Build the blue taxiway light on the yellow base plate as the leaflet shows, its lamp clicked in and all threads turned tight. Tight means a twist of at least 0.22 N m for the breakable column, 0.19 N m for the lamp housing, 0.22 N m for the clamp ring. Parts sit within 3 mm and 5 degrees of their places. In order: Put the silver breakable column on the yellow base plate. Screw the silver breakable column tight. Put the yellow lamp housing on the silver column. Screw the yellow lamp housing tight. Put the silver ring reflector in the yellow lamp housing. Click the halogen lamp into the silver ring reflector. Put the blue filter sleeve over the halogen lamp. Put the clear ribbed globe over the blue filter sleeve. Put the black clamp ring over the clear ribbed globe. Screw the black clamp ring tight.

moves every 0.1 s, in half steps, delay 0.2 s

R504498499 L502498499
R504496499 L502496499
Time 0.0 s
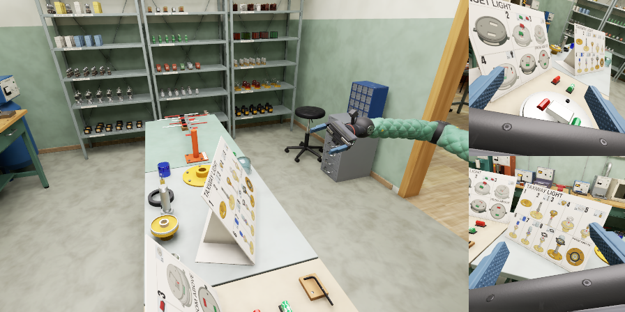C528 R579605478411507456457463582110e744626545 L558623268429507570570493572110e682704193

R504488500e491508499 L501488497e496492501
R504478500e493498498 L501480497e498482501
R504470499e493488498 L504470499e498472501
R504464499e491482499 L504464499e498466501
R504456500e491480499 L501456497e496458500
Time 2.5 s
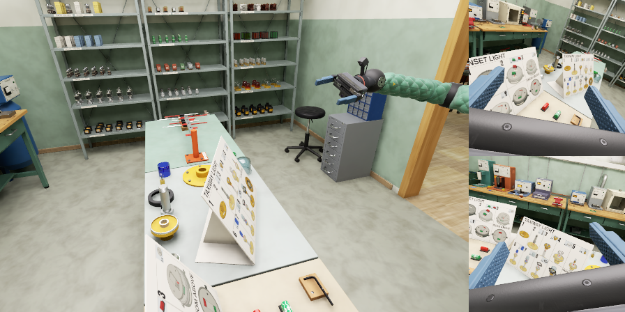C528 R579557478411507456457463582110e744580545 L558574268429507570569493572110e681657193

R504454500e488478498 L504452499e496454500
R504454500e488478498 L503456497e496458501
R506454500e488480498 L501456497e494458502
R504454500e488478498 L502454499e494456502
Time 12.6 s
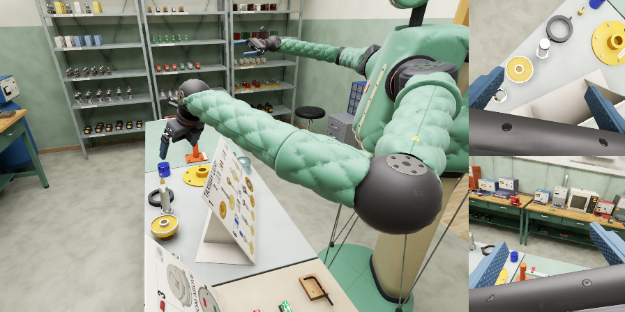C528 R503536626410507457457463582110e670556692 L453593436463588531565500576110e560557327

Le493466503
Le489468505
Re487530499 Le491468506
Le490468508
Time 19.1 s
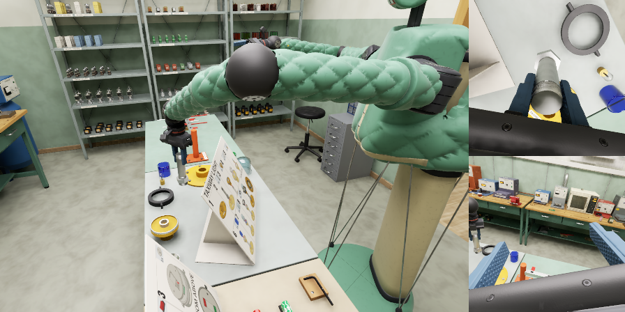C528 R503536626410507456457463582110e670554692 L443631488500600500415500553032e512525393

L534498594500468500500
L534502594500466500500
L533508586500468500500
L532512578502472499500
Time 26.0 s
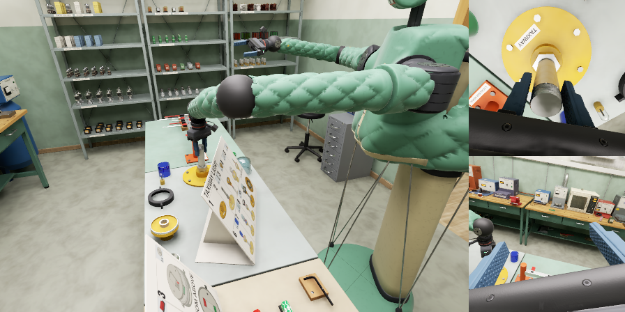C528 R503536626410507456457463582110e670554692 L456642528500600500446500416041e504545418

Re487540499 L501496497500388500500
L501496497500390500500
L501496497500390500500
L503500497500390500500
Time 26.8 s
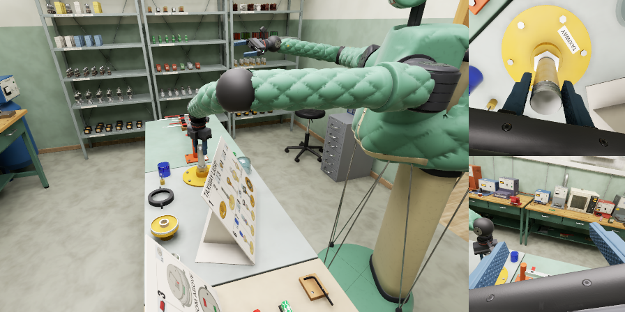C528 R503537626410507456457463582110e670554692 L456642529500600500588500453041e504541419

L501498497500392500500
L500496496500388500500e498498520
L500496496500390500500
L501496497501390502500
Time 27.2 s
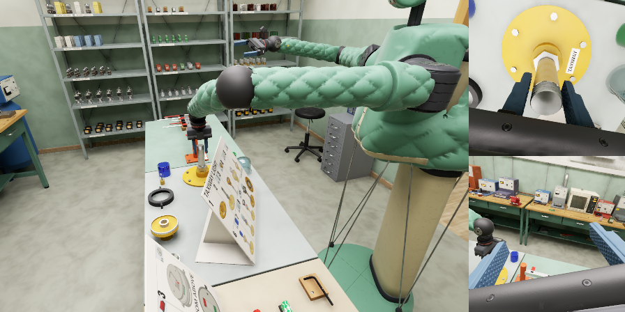C528 R503536626410507456457463582110e670554692 L456642529500600500594500533041e504540420

L504496498501388502500e498496520
L503496497500388500500
L503496497500390500500e497494525
L501498497500390500500
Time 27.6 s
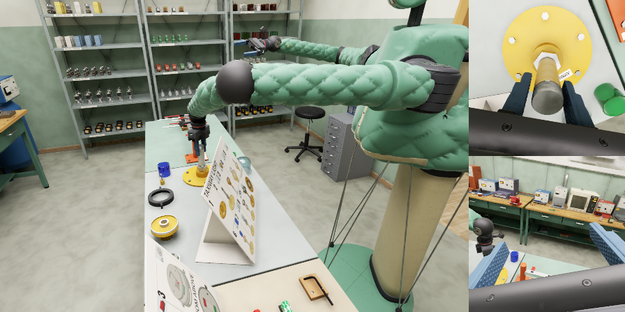C528 R503536626410507456457463582110e670555692 L456642529500600500539500592041e504537421

L502496499500392500500
L504496498500392500500
L503496497500390500500e498492527
L501498497500390500500
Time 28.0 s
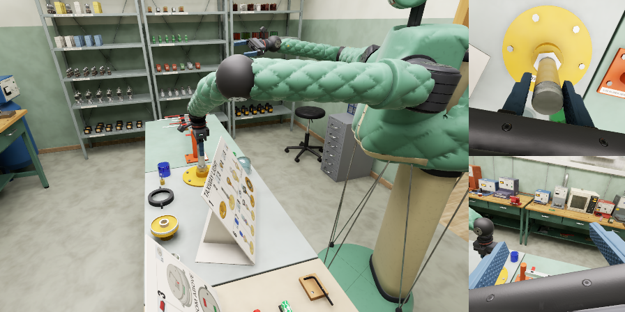C528 R503536626410507456457463582110e670554692 L456642529500600500459500591041e504534422

L502496499500390500500
L503496497500390500500
L501496497500398500485
L501496497500430500500
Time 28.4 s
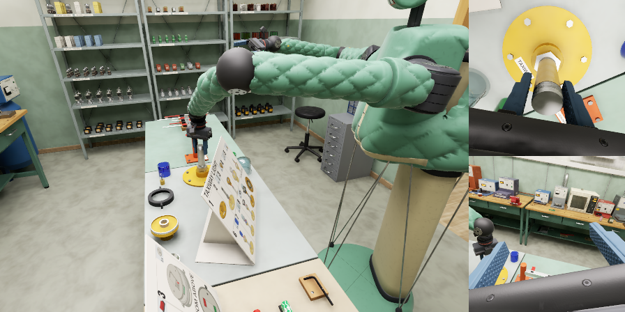C528 R503536626410507456457463582110e670555692 L456642529500600500405500531041e504530425

L502496499500474500500
L504496498500534500500
L504496498500584500500e497522508
L503496497500606500492
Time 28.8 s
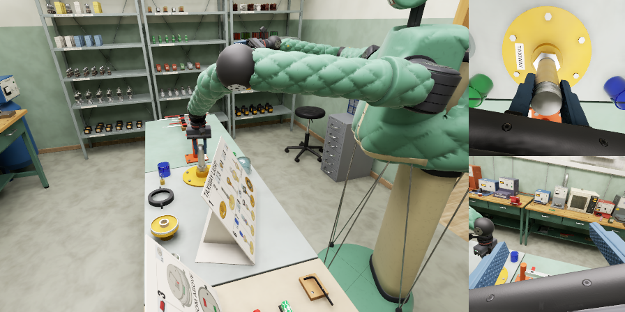C528 R503536626410507456457463582110e670555692 L456642528500600500400500494032e505528426

L504496498500614500500
L504496498500612500500
L504496498500612500500
L504496498500612500500e496528510
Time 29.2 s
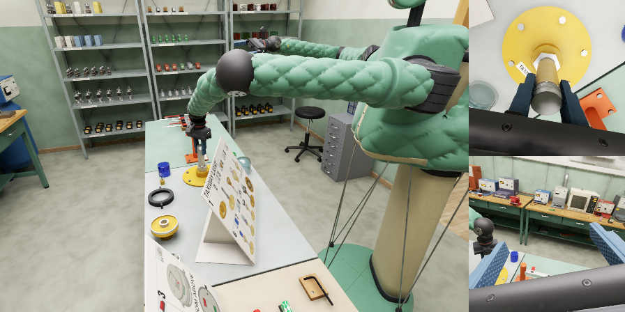C528 R503536626410507456457463582110e670554692 L456642529500600500424500565032e504531424

L504496498500612500500
L505496496500614500500
L505496496500612500500
L505496496500614500500e497526508
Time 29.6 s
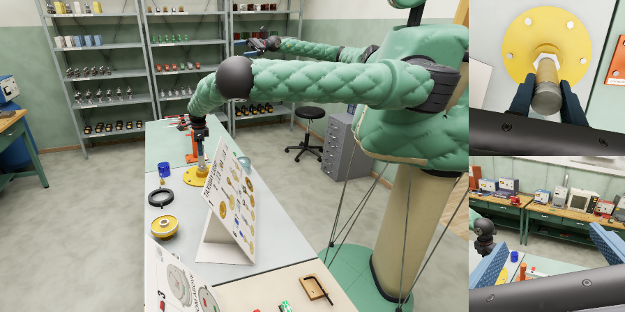C528 R503536626410507456457463582110e670554692 L456642529500600500496500600032e504534422

L505496496500612500500
L505496496500612500500
L505496496500612500500e497524510
L505496496500612500500
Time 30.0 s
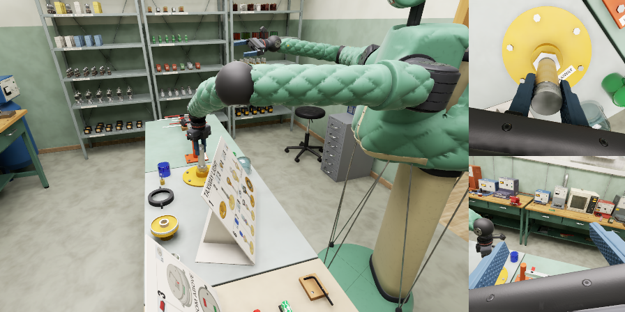C528 R503536626410507456457463582110e671553692 L456642529500600500578500562032e504538420

L505496496500614500500
L504496494500612500500e498518512
Re482546499 L502496495500612500500
L502496495500614500500
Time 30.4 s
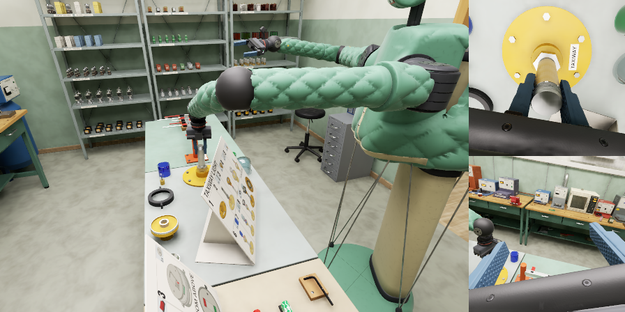C528 R503536626410507456457463582110e671553692 L456642529500600500600500496032e504540419

L502496495500612500500
L502496495500610500500
L502496495500612500500
L502496495500612500500
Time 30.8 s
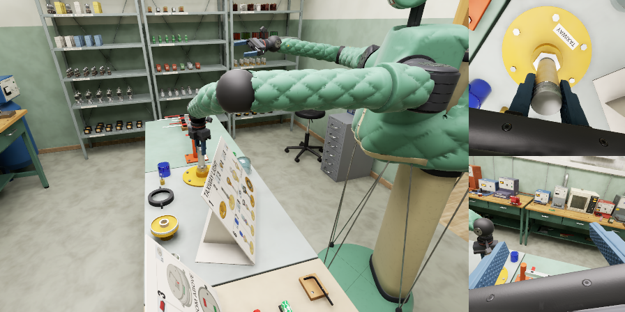C528 R504536626410507456457463582110e671554692 L456642529500600500564500423032e504542419

L500496496500612500500e497514519
L500496496500610500500
L501496497500610500500
L501496497500610500500
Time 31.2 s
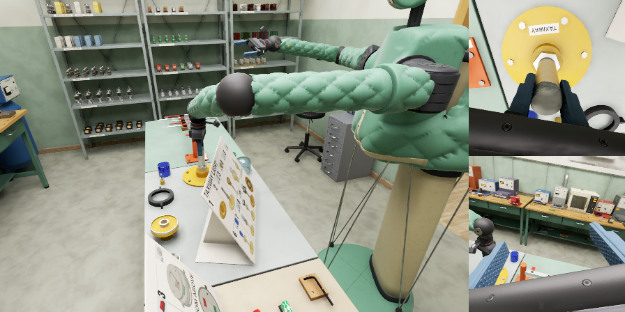C528 R504536626410507456457463582110e670554692 L456642529500600500486500401032e504544418

L501496497500602500510e497512514
L501496497500572500509
L501496497500536500500
L503498497500514500500
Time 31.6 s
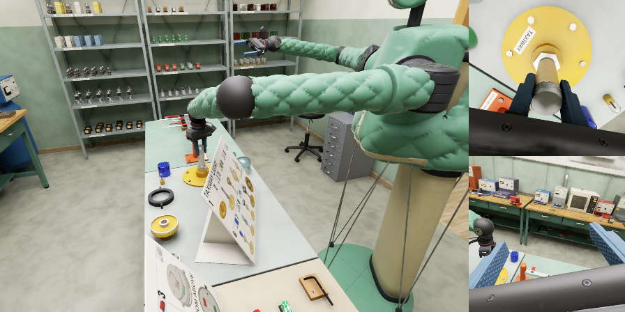C528 R503536626410507456457463582110e670554692 L456642529500600500421500438041e504546418

hold
hold
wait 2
L502498499500454500500
L502498499500408500500
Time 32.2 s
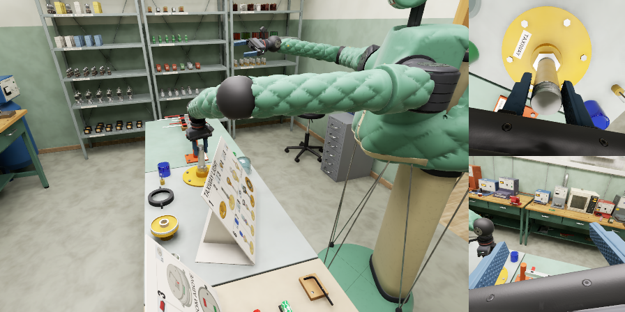C528 R503536626410507456457463582110e670554692 L456642528500600500416500446041e504546418

L501496497500390500500e499504518
L501496497501390502500
L504496498501392502500
L503498497500388500500e497504519
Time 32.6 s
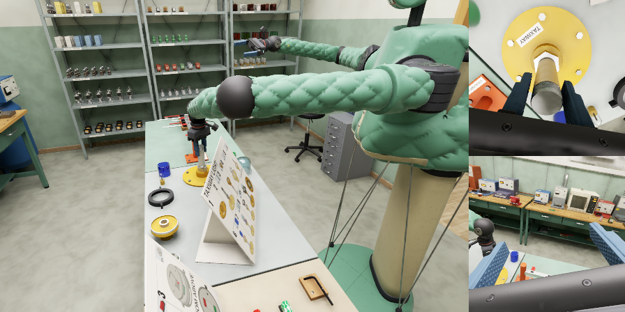C528 R503536626410507456457463582110e670554692 L456642529501600500456500410041e504545418

Re480542498 L501496497500390500500
L502496499500390500500e499496518
L503500497500390500500
L499492498501388502500
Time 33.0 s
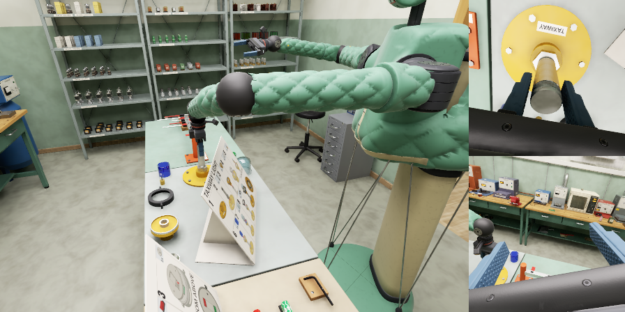C528 R503536626410507456457463582110e671553692 L456642529500600500536500407041e504543419

L503498497500390500500
L501496497502390499500e498502516
Re480546498 L501498497500388500500
L501496497500388500500
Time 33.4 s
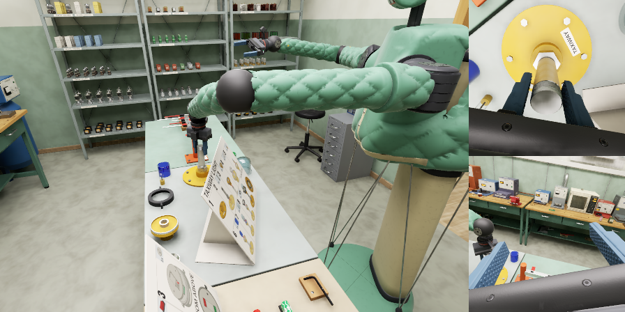C528 R503536626410507456457463582110e671553692 L456642529500600500593500462041e504542419

L504498498500392500500e498498520
L501496497501388502500
L501496497501390502500
L503498497500392500500
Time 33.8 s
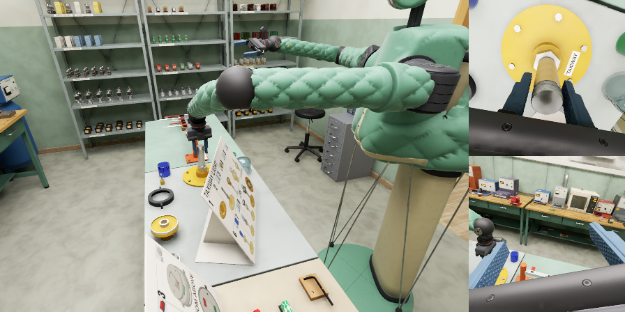C528 R503536626410507456457463582110e670554692 L456643529500600500590500543041e504539420

L503496497500392500500e497494525
L501496497500390500500
L502496499500390500500
L504496498500390500500
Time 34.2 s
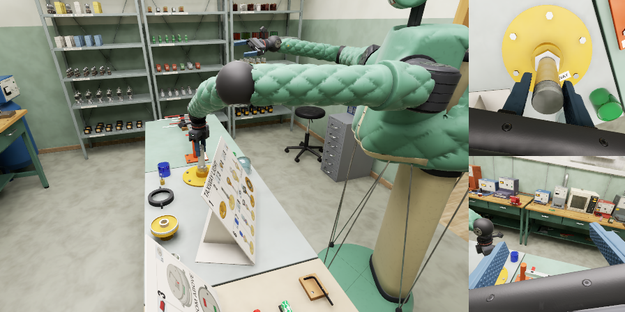C528 R503536626410507456457463582110e671554692 L456643528500600500530500596041e504536421

L502496499500390500500
L501496497500390500500e497494529
L503498497500388500500
L501496497500390500500
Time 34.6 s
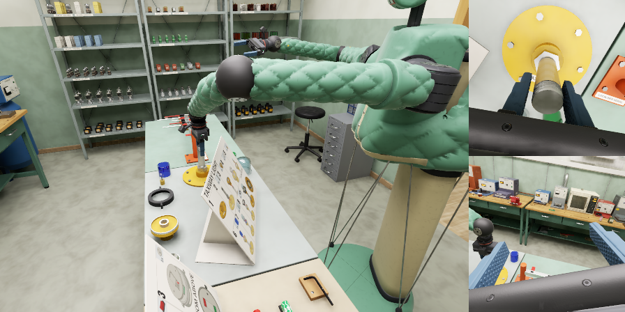C528 R503536626410507456457463582110e670554692 L456642529500600500450500587041e504534423

L501498497500390500500
L501496497500396500485
L504496498500430500500
hold
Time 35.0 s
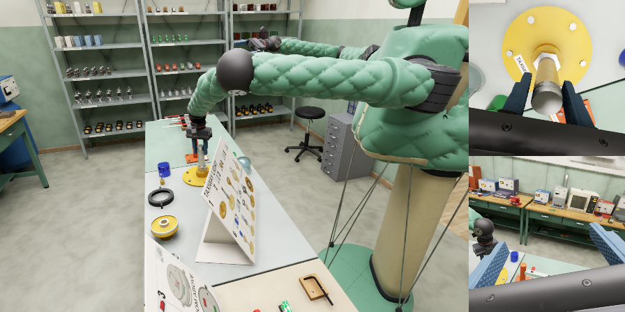C528 R503536626410507456457463582110e670554692 L456642529500600500402500521041e504530425

L503498497500534500500e497514514
L503498497500586500500
L503498497500608500492
L503498497500612500500
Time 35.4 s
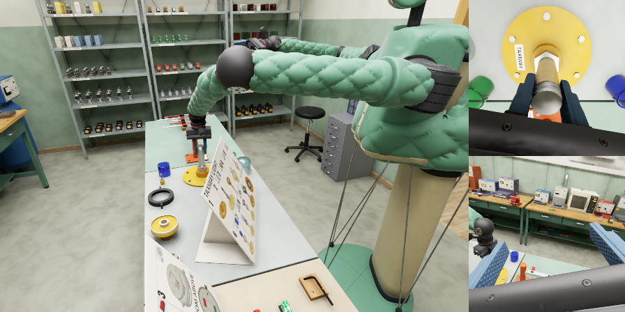C528 R503536626410507456457463582110e670554692 L456642529500600500400500501032e505529426

L504498498500614500500
L504498498500612500500e497528508
L504498498500612500500
L503498497500612500500
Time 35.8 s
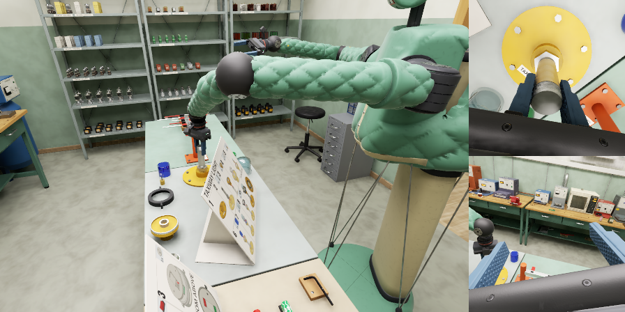C528 R503536626410507456457463582110e671554692 L456642529500600500432500573032e504533423

L505498496500610500500
L505498496500610500500e497526508
L505498496500612500500
L505498496500612500500
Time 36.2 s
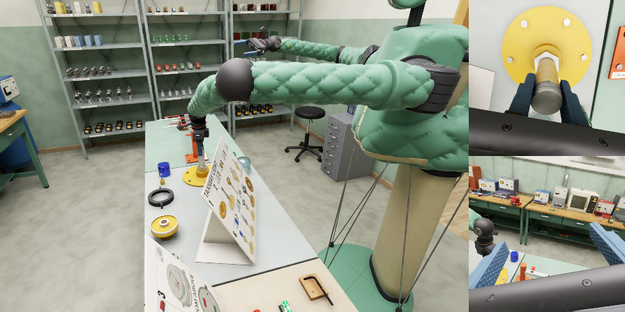C528 R503536626410507456457463582110e671554692 L456642529499600500507500600032e504536421

L505498496500614500500e497524510
L505498496500612500500
L505498496500614500500
L502498495500610500500
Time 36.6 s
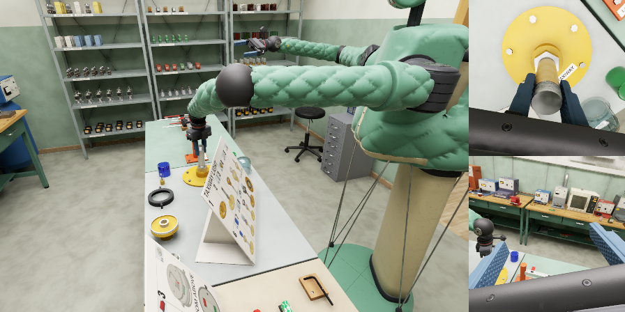C528 R503536626410507456457463582110e671553692 L456643529500600500578500563032e504539420

L502498495500612500500e497520514
L502498495500612500500
L502498495500612500500
L502498495500610500500
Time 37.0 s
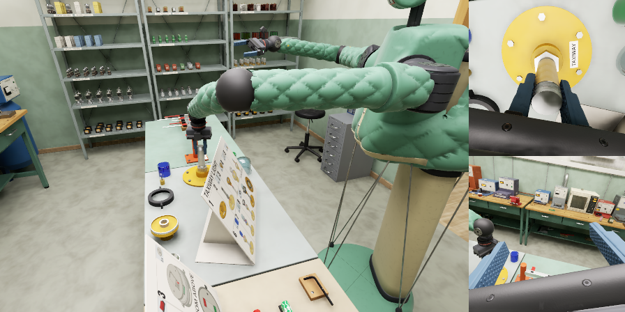C528 R503536626410507456457463582110e671553692 L456643529500600501599500485032e504541419

L502498495500610500500e497518514
Re487540499 L502498495500610500500
L502498495500614500500
L502498495500612500500
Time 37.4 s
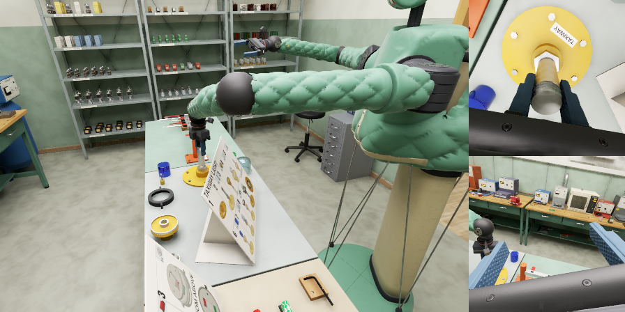C528 R503536626410507456457463582110e671553692 L456643529500600500548500412032e504543418

L500498496500612500500e500514515
L501498497500612500500
L501498497500612500500
L501498497500604500510
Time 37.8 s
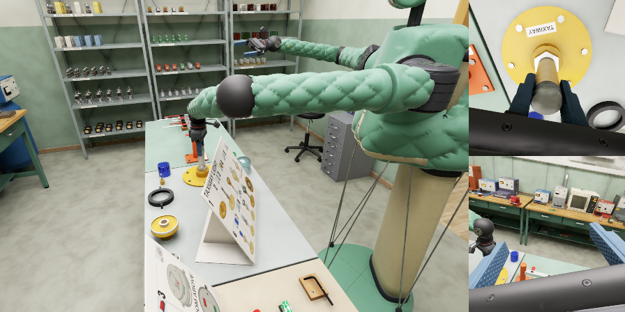C528 R503537626410507456457463582110e670555692 L456643529501600500477500403032e504545418

L503498497500572500509
L503498497500536500500
hold
hold
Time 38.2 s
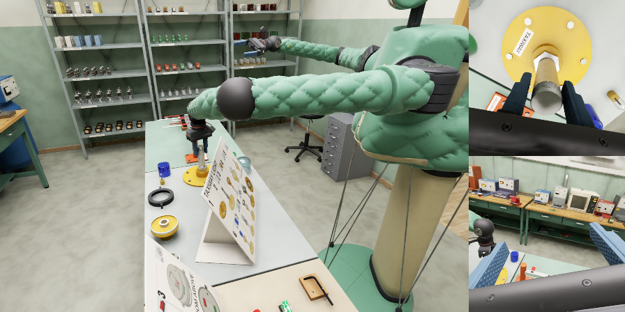C528 R503536626410507456457463582110e670555692 L456643528500600500419500441042e504547418

hold
hold
hold
L501496497500460500500e497500519
L501496497500420500500
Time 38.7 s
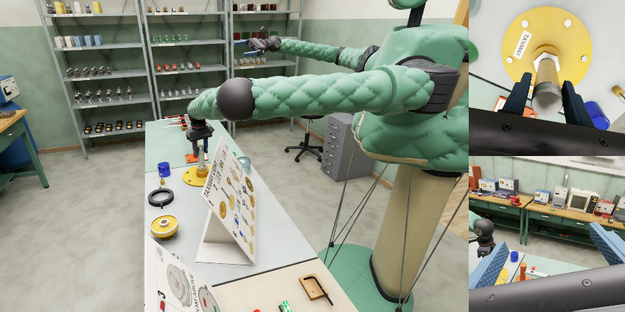C528 R503536626410507456457463582110e670555692 L456643529500600500416500446041e504547418

L502496499501404502500
L504500498500402500500
L501498497500402500500e498506516
L501496497500402500500
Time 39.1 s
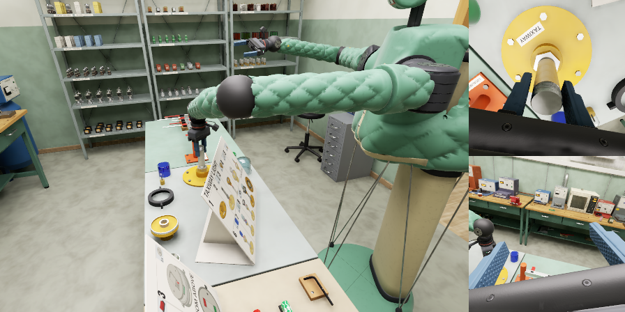C528 R503536626410507456457463582110e670555692 L456643529500600500458500409041e504545418

L501496497500402500500e498502516
L503498497500402500500
L501496497501402502500
Re482542499 L502498499501404502500e499500518
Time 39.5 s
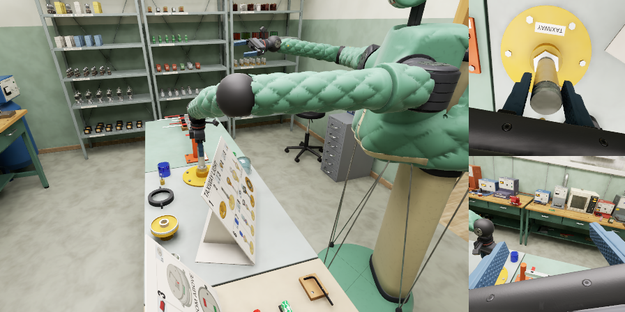C528 R503536626410507456457463582110e671553692 L456643529501600500538500408041e504544419

L502496499500400500500
L501496497500402500500
L501494497500402500500
L503498497500408500485e498504516
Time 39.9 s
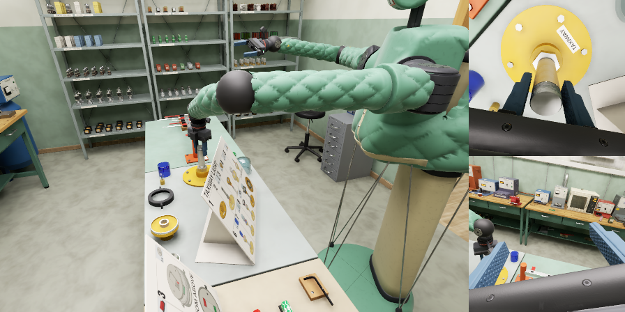C528 R503537626410507456457463582110e671554692 L456643529500600500586500448041e504543419

Re480544498 L503498497501438502500
hold
L503498497500530500500e498508516
L503498497500576500500
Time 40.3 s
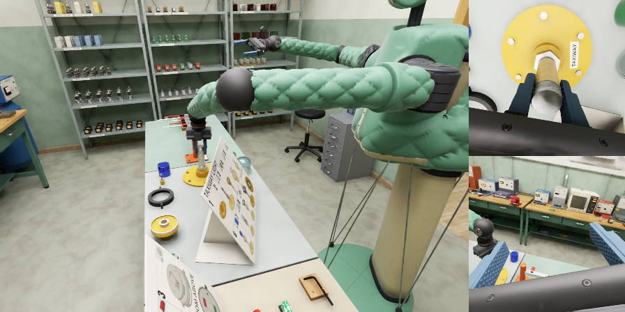C528 R503537626410507456457463582110e671553692 L456643529500600500600500501032e504541419

L503498497500596500492
L503498497500600500500
L503498497500600500500
L503498497500602500500e497518514
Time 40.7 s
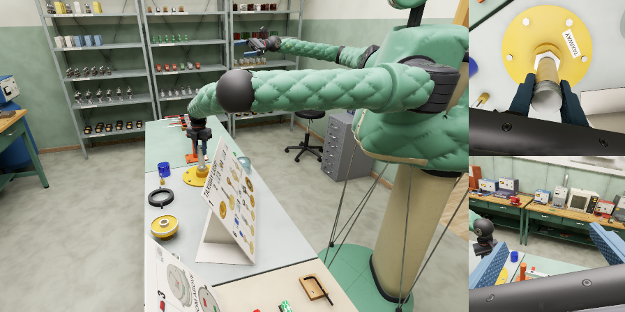C528 R503536626410507456457463582110e671554692 L456643529500600500586500450032e504542419

Re480544498 L503498497500600500500
L503496497500600500500
L503496497500598500500e497516514
Re480540498 L503496497500600500500
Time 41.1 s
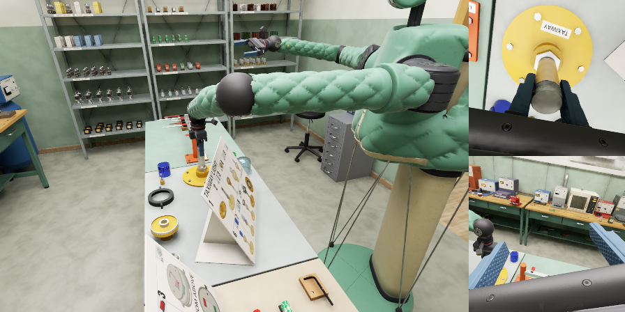C528 R503537626410507456457463582110e671553692 L456643529500600500528500404032e504544418

L503496497500600500500e496516517
L503496497500600500500
L503496497500600500500
L503496497500596500500e496510517
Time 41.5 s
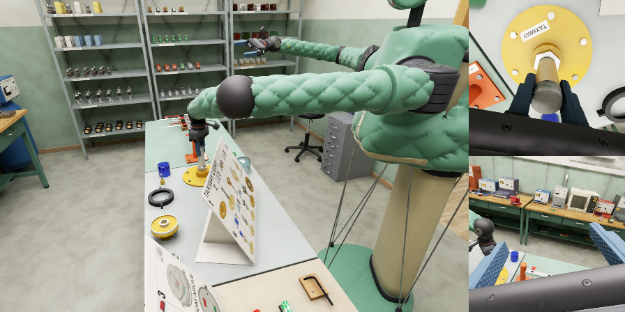C528 R503536626410507456457463582110e671554692 L456643529500600500457500410032e504545418

L503496497500564500500
hold
L501496497500508500500
hold
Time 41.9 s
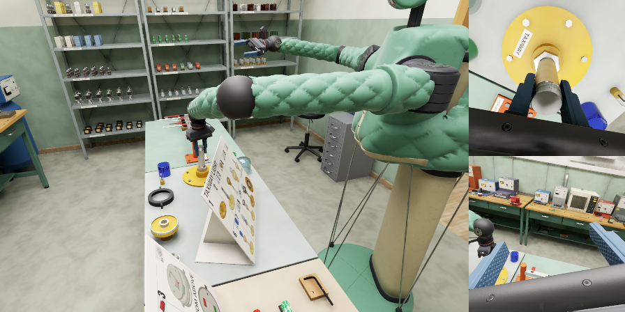C528 R504536626410507456457463582110e671553692 L456643528500600500417500444032e504546418

L501496497500504500523
hold
hold
hold
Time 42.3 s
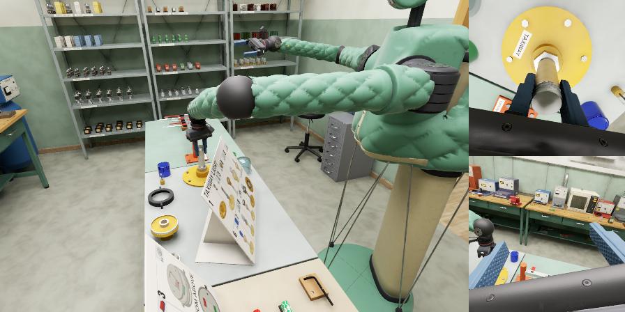C528 R503536626410507456457463582110e670554692 L456643528500600500416500445038e504546418

hold
hold
L504464498
L502432495500496500540
L497414477500474500540
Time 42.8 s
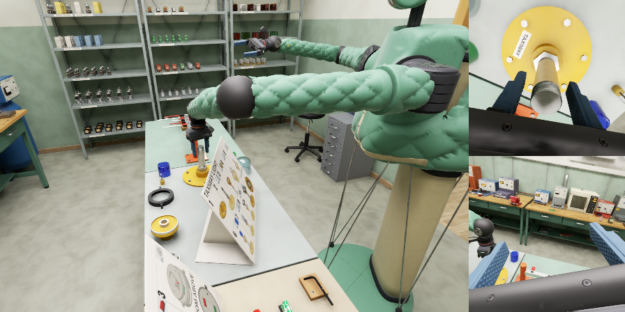C528 R503536626410507456457463582110e671554692 L456642528501600500416500446055e504544417

L492424454500450500540
L485446426500434500540
L484480407500428500529e513486447
L479502396500424500500
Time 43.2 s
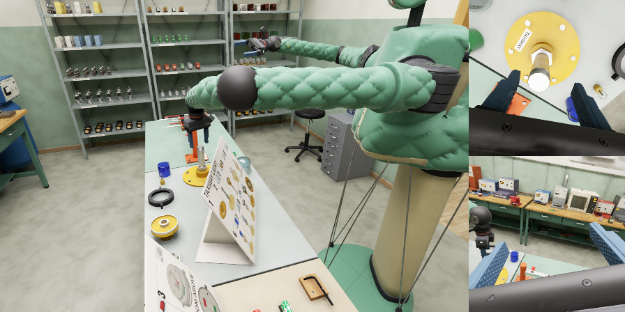C528 R503536626410507456457463582110e670553692 L455628524500600500428500431081e506538412

L479508401500424500500
L481514400500424500500
L480516398500424500500
L482520397500424500500e518510449
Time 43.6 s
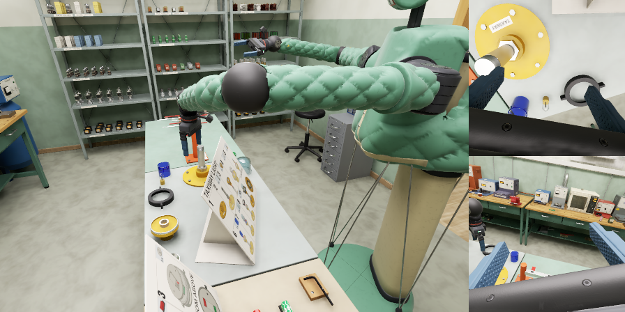C528 R503536626410507456457463582110e670555692 L451627504500600500475500403110e510535396

L483522401500426500500e517510456
L482524402500426500500e518512458
L482528402500424500500
L481526404500426500500
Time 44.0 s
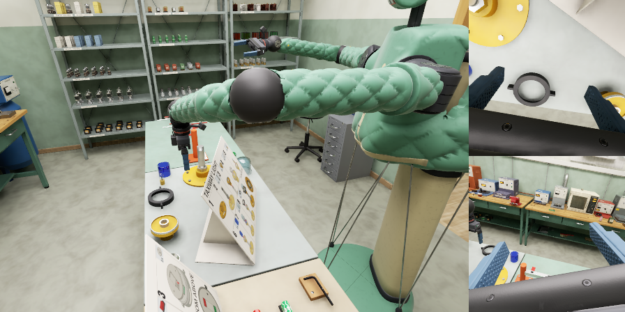C528 R503536626410507456457463582110e671553692 L446631482500600500531500405110e515536382

L481528404500426500500
L482530402500424500500
L482530404500424500500e517514472
L482532404500426500500
